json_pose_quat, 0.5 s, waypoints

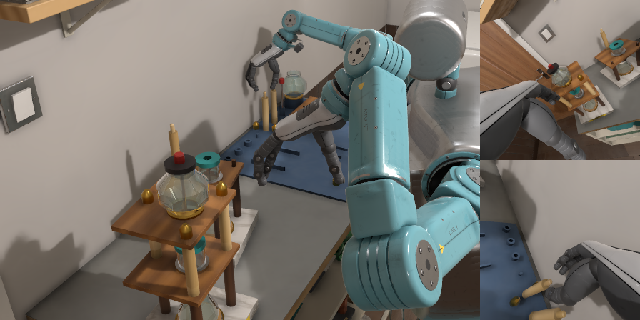R 528 -653 163, 0 0 -100, 99 16 0, 37, tips 15 21 124, 24 72 126, 6 73 125. L 341 269 401, 0 0 -100, -100 0 0, 96, tips 15 12 123, 21 -106 124, 4 -106 125. Base. Camera 280 1045 878, 17 -85 -50, -98 -17 -6
{"right": {"position": [0.528, -0.653, 0.163], "rotation": [0.001, -0.647, -0.763, 0.000], "gripper": 0.037, "thumb": [0.015, 0.021, 0.124], "index": [0.024, 0.072, 0.126], "middle": [0.006, 0.073, 0.125]}, "left": {"position": [0.341, 0.269, 0.401], "rotation": [0.002, 0.708, -0.706, 0.000], "gripper": 0.096, "thumb": [0.015, 0.012, 0.123], "index": [0.021, -0.106, 0.124], "middle": [0.004, -0.106, 0.125]}, "base": [0.000, 0.000, 0.000]}

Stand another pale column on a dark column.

{"right": {"position": [0.528, -0.653, 0.127], "rotation": [0.001, -0.650, -0.760, 0.000], "gripper": 0.028, "thumb": [0.015, 0.026, 0.124], "index": [0.024, 0.066, 0.126], "middle": [0.006, 0.068, 0.125]}}
